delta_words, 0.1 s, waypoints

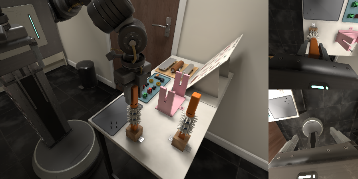R -338 227 363, 0 100 0, -56 0 -83, 110. L -5 334 366, 0 100 0, 75 0 66, 38. Base. Camera 562, -1 63 77, 100 1 0

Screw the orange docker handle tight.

R right 0 L up 1 near 1 tipaway 0 close 19 B501500500
